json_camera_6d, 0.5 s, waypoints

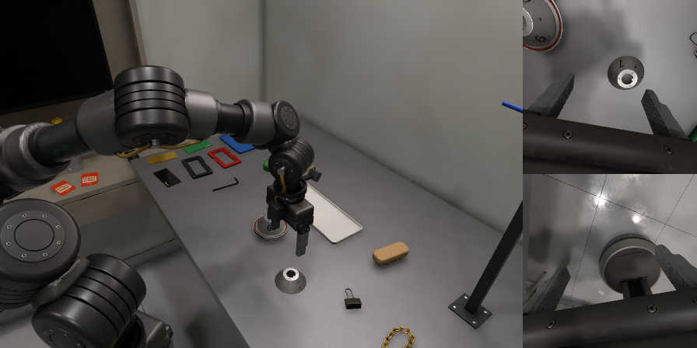R -155 295 438, 0 83 56, -40 52 -76, 110. L 60 145 791, 1 82 57, 53 48 -70, 88. Camera 674, 0 -83 -56
{"right": {"position": [-0.155, 0.295, 0.438], "rotation": [0.917, 0.222, -0.330, -0.398, 0.518, -0.757], "gripper": 0.110}, "left": {"position": [0.060, 0.145, 0.791], "rotation": [0.847, -0.306, 0.435, 0.532, 0.477, -0.700], "gripper": 0.088}}

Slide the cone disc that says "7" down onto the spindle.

{"right": {"position": [-0.156, 0.295, 0.438], "rotation": [0.917, 0.222, -0.331, -0.399, 0.518, -0.757], "gripper": 0.110}, "left": {"position": [0.069, 0.213, 0.794], "rotation": [0.856, -0.297, 0.423, 0.517, 0.482, -0.707], "gripper": 0.088}}
